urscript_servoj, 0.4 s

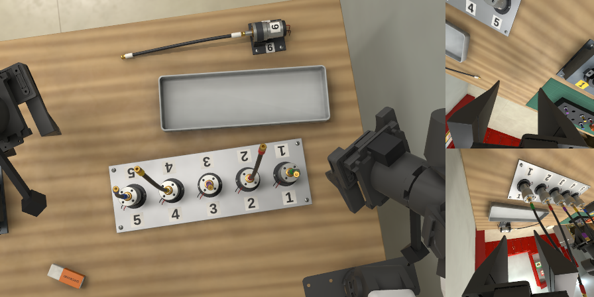R joints -9 -33 120 62 62 -27, 270 -273 996, 52 38 -77, -47 88 12, 53. L joints 17 19 78 72 89 29, 400 170 956, 17 -7 -98, -20 97 -11, 75. Camera 266 -93 1642, 10 -2 -99, -20 -98 0
servoj([-0.1634, -0.5752, 2.0990, 1.0887, 1.0908, -0.4764]) # right
rq_move(76) # right
servoj([0.2963, 0.3320, 1.3668, 1.2594, 1.5511, 0.5056]) # left
rq_move(0) # left

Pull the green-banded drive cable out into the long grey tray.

servoj([-0.3049, -0.8285, 2.2577, 0.9937, 0.7490, -0.7054]) # right
rq_move(105) # right
servoj([0.2078, 0.3197, 1.4126, 1.2097, 1.5490, 0.4385]) # left
